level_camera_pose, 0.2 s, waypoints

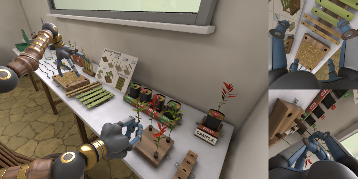R 21 417 377, 66 22 72, 15 -98 16, 0, tips 0 34 115, 8 0 177, 0 -7 140, -10 0 178. L -437 374 895, 24 95 22, 49 8 -87, 195, tips 0 110 179, 110 0 179, 0 -110 179, -110 0 179. Base. Camera 561, 1 53 85, 100 -2 0
R505604344566522572515402516000t500500500i500500500m500500500r500500500 L391593474524595522549508413195t500500500i500500500m500500500r500500500 B500500500

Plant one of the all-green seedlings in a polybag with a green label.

R504596349565522573516402515000t500500503i493500496m500496494r506501497
